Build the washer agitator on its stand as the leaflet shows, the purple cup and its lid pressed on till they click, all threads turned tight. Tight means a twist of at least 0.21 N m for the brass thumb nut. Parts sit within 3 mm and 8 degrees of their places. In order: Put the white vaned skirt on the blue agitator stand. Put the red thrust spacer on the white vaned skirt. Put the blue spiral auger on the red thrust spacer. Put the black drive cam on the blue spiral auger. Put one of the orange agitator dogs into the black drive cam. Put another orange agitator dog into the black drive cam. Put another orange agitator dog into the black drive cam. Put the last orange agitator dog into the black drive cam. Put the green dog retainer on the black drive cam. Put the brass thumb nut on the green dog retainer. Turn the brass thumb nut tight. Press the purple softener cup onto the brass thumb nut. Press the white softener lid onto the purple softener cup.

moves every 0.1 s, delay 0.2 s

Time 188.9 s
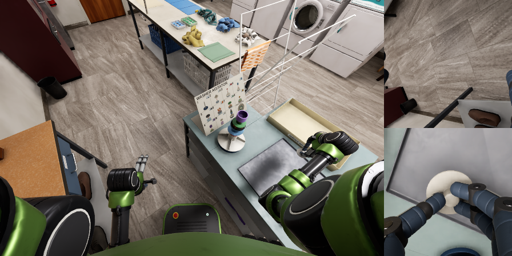C557 R651683331501600500462501408006t500489645i512511646m488513647e579653263 L442682300498577564501564423126t500575645i512426647m488426647e447645194

R425448530500475501500
R424450531499475501500
R423453532499475501500
R422454532500476501500
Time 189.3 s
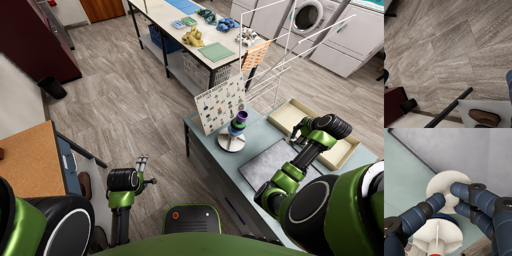C557 R628666340501600501487501401006t500489645i512511646m488513647e575653266 L442682300498577564501564423126t500575645i512426647m488426647e447645194

R421457533500476501500
R420459533500477501500
R419462534500478501500
R418466533500480501500
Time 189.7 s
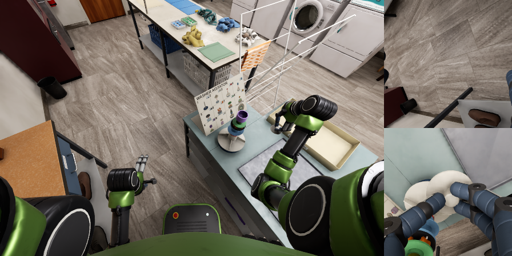C557 R604653350501600500513500401006t500489645i512511646m488513647e573651274 L442682300498577564501564423126t500575645i512426647m488426647e447645194

R420473532500482501500
R425481530500485501500
R440495524500489501500
R457506517500493501500
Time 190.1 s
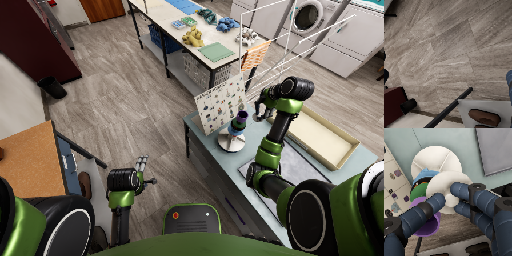C557 R579643361501600500534500406006t500489645i512511646m488513647e568648285 L442682300499577564501564423126t500575645i512426647m488426647e447645194

R475509509
hold
hold
hold
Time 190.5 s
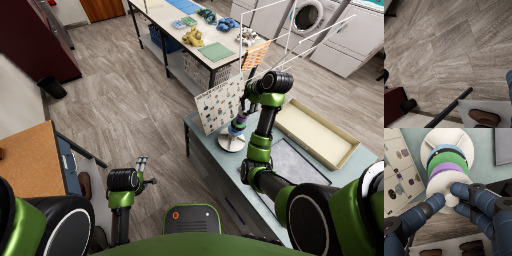C557 R566644366500600499542499409006t500489645i512511646m488513647e563646289 L442682300499577564501564423126t500575645i512426647m488426647e448645193

hold
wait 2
R501500499m500488494
R501502499
R502504500
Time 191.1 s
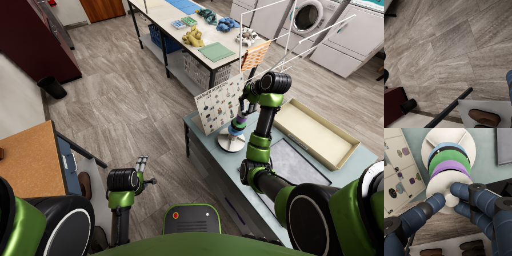C557 R565644367500600500542500409006t500489645i512511646m488513647e562647288 L442682300499577564501564423126t500575645i512426647m488426647e447645194

R501505500
R501506499
R500506499
R500506499
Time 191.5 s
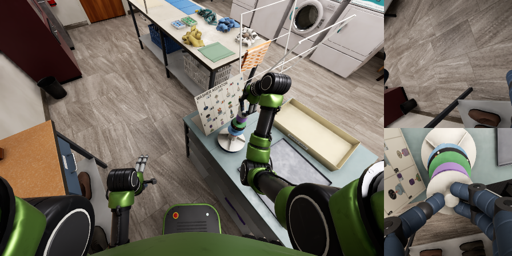C557 R566645367500600500542500409006t500489645i512511646m488513646e562647288 L442682300499577564501564423126t500575645i512426647m488426647e447645194

hold
hold
hold
R500500499500500500500
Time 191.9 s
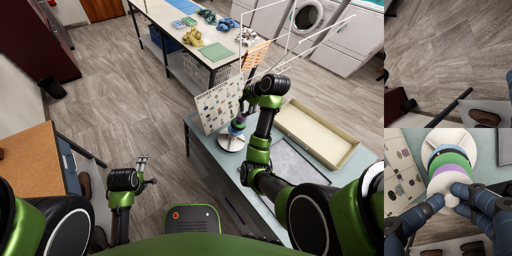C557 R566646367500600500542500409006t500489645i512511646m488513646e562647287 L442682300499577564501564423126t500575645i512426647m488426647e447645194

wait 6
R499504498
R499507498499499499500
R499511498
R499513498
R499515497
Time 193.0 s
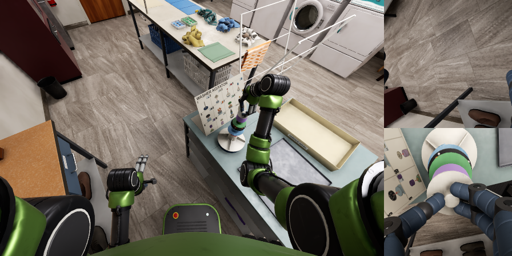C557 R566646367500600500542500409006t500489645i512511646m488513646e562647287 L442682300499577564501564423126t500575645i512426647m488426647e447645194

R499516497t500513494m500490497
hold
hold
hold
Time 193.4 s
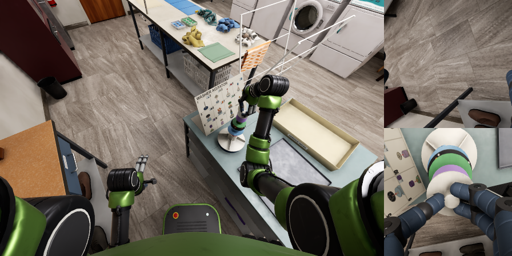C557 R566647368501600501542500409005t500489644i512511645m488513645e562648287 L442682301499577564502564423126t500575645i512426647m488426647e448645195

R499508498
R499501498
R499498498
R499497497
R499497497
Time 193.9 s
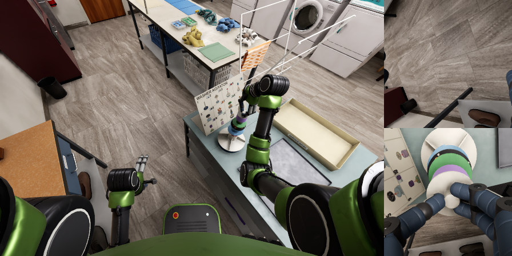C557 R566647368501600500542499409006t500489644i512511645m488513645e562648287 L442682300499577564501564423126t500575645i512426647m488426647e448645194

hold
hold
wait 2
R499500497t500510497i500494498m500492498
Rt500503499i500498499m500497499
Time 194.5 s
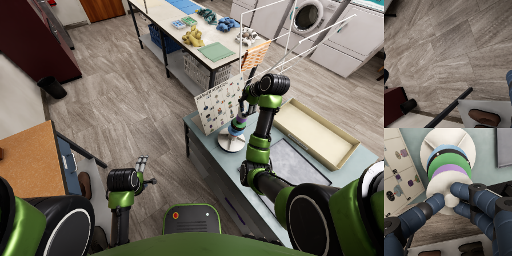C557 R566646367501600499542499409006t500489645i512511646m488513646e562647287 L442682300499577564501564423126t500575645i512426647m488426647e447645193

Rt500499500i500501500m500501500
Rt500498500i500502500m500502500
R499500498t500497499i500504500m500504500
Rt500497499i500505500m500505500
Rt500494500i500507500m500506500
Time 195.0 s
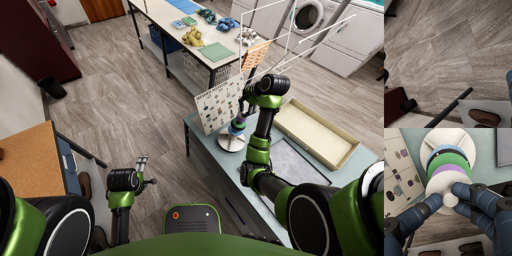C557 R566647367501600499542499409010t500486645i512512646m488514646e562647287 L442682300499577564501564423126t500575645i512426647m488426647e447645193

Rt500494501i500506501m500504500
Rt500496501i500504501
hold
R500497499t500495500i500504500m500504500
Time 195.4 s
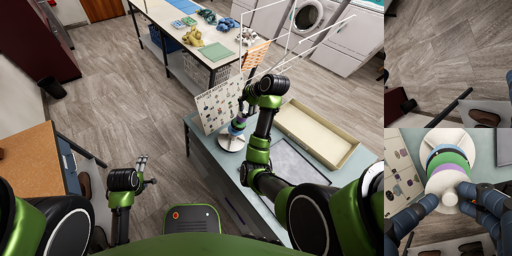C557 R566647367501600499542499409023t500480645i512520647m488520646e562647287 L442682300499577564501564423126t500575645i512426647m488426647e447645194

R501486500t500487500i500512500m500513500
R505474501t500487500i500512500
R514462506
R524457510
R537461516i500502500
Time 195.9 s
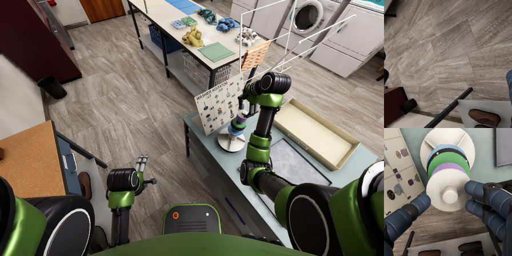C557 R566642367501600499543499410045t500468646i512530647m488530647e563645291 L442682300499577564501564423126t500575645i512426647m488426647e447645194

R544470519m500501500
R545480519
R540489517
R527494511
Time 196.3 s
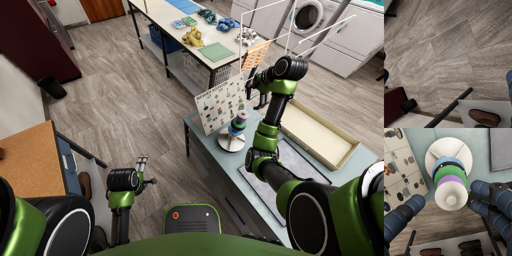C557 R575632371501600499542499409050t500466645i512533647m488533646e569639299 L442682300499577564501564423126t500575645i512426647m488426647e448645194

R514497505501500500500
hold
hold
hold
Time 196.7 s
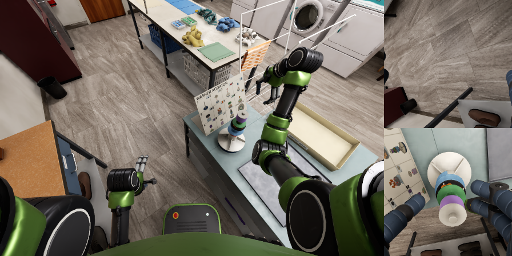C557 R586629376500600499542499409050t500466645i512533647m488533646e574635303 L442682300499577564501564423126t500575645i512426647m488426647e447645193

hold
hold
hold
hold
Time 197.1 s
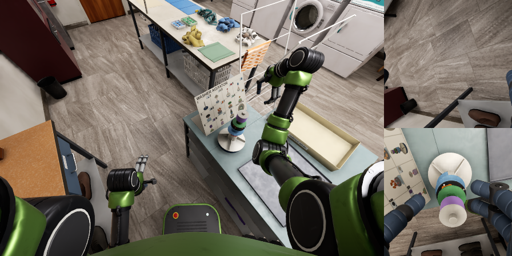C557 R586629376500600500542499409050t500466645i512533647m488533646e574635303 L442682300499577564501564423126t500575645i512426647m488426647e447645193

hold
hold
hold
hold
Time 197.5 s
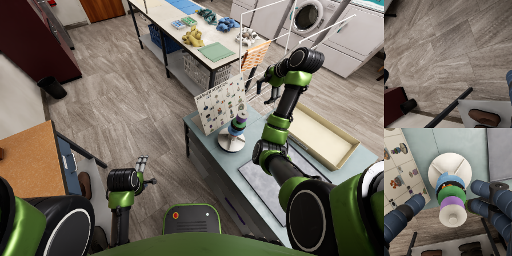C557 R586629376501600500542499409050t500466645i512533647m488533646e574635303 L442682300499577564501564423126t500575645i512426647m488426647e447645193

hold
hold
hold
hold
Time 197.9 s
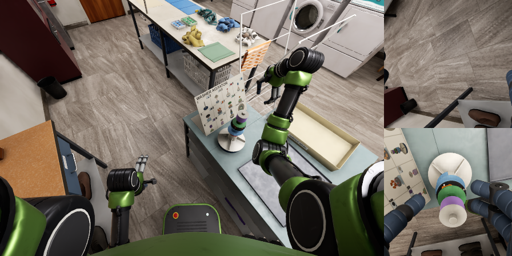C557 R586629376501600500542499409050t500466645i512533647m488533646e574635303 L442682300499577564501564423126t500575645i512426647m488426647e447645193

done
